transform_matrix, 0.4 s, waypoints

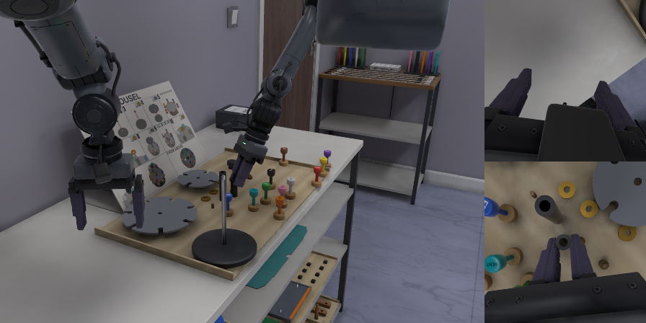R 362 -289 875, 30 30 -91, 72 -70 0, 19. L 425 207 1000, 0 0 -100, -92 -40 0, 94. Base. Camera -46 821 1420, 31 -87 -38, -94 -34 0
right matrix: 0.631 0.716 0.299 0.362 0.649 -0.698 0.301 -0.289 0.425 0.004 -0.905 0.875; gripper: 0.019
left matrix: 0.403 -0.915 -0.002 0.425 -0.915 -0.403 0.000 0.207 -0.001 0.002 -1.000 1.000; gripper: 0.094
base: 0.000 0.000 0.000

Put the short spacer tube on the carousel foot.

right matrix: 0.632 0.715 0.298 0.362 0.645 -0.699 0.309 -0.290 0.429 -0.003 -0.903 0.882; gripper: 0.000
left matrix: 0.403 -0.915 -0.002 0.426 -0.915 -0.403 0.000 0.207 -0.001 0.001 -1.000 1.000
